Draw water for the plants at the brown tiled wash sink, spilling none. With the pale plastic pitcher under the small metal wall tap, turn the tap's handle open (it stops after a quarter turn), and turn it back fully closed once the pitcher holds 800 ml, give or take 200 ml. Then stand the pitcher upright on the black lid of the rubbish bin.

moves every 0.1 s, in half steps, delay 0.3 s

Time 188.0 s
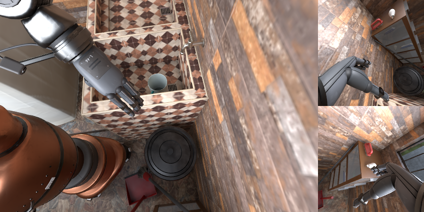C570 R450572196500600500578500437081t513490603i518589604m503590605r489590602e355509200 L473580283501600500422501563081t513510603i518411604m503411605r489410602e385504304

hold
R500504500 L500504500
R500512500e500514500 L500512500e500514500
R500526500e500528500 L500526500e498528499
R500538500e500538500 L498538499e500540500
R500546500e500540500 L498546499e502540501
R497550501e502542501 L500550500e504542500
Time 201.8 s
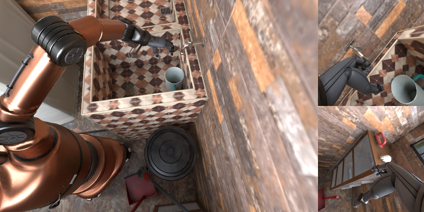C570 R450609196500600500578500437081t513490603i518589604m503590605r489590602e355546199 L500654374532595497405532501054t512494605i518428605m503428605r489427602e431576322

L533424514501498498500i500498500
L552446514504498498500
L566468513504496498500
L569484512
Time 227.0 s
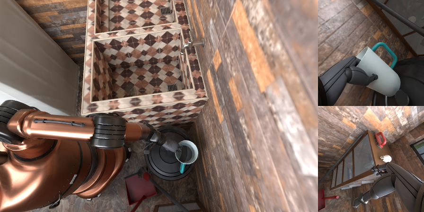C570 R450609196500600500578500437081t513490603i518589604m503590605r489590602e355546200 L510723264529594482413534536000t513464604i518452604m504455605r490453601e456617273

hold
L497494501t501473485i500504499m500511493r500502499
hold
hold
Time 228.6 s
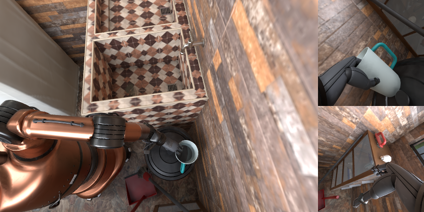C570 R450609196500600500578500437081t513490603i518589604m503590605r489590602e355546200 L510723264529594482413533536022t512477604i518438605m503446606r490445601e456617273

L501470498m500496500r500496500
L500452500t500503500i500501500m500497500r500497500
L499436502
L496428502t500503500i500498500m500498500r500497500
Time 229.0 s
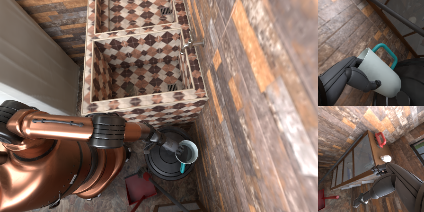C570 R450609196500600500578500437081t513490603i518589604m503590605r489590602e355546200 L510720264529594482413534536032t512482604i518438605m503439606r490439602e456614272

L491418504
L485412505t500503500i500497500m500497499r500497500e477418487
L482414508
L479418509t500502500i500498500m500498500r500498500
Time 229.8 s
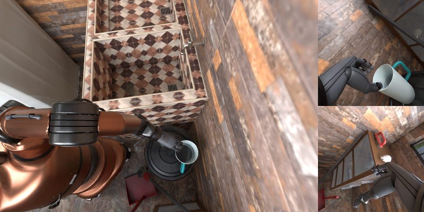C570 R450609196500600500578500437081t513490603i518589604m503590605r489590602e355546199 L505688266529594482413534536041t512487604i518434605m503434605r490433602e448583272

hold
L500498500
hold
hold
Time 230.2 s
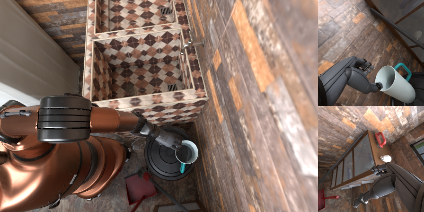C570 R450609196500600500578500437081t513490603i518589604m503590605r489590602e355546200 L504686267529594482413533536041t512487604i518434605m503434605r490433602e447581272

hold
hold
hold
hold
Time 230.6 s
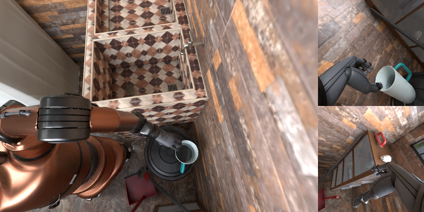C570 R450609196500600500578500437081t513490603i518589604m503590605r489590602e355546200 L504686266529594482413533536041t512487604i518434605m503434605r490433602e447581272

hold
hold
hold
hold
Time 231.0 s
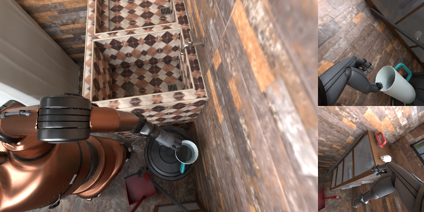C570 R450609196500600500578500437081t513490603i518589604m503590605r489590602e355546200 L504686266529594482413533536041t512487604i518434605m503434605r490433602e447581272

hold
hold
hold
hold
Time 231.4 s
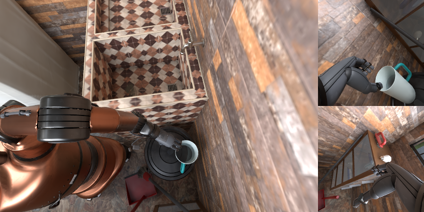C570 R450609196500600500578500437081t513490603i518589604m503590605r489590602e355546200 L504686266529594482413533536041t512487604i518434605m503434605r490433602e447581272

done
